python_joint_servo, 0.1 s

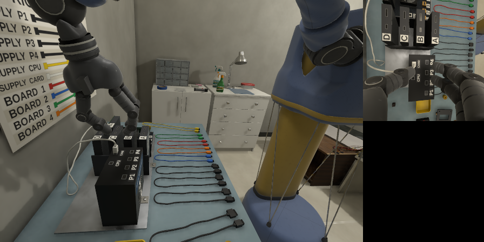R joints 145 47 132 70 -18 68 10, 403 -1030 1036, -25 18 -95, 1 98 18, 32, tips 0 -28 177, 15 26 178, -15 27 178. Torso joints 684. Base. Camera 788 -901 1231, -91 9 -41, 7 100 7
arm.servo_j([2.528, 0.822, 2.303, 1.226, -0.311, 1.191, 0.179])
arm.gripper.move(0.032)
arm.move_thumb(0.000, -0.028, 0.177)
arm.move_index(0.015, 0.026, 0.178)
arm.move_middle(-0.015, 0.027, 0.178)
torso.move(0.684)
base.move(0.000, 0.000, 0.000)

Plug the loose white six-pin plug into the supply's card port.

arm.servo_j([2.668, 0.881, 2.297, 1.247, -0.348, 1.142, 0.267])
arm.gripper.move(0.033)
arm.move_thumb(0.000, -0.029, 0.176)
arm.move_index(0.015, 0.027, 0.178)
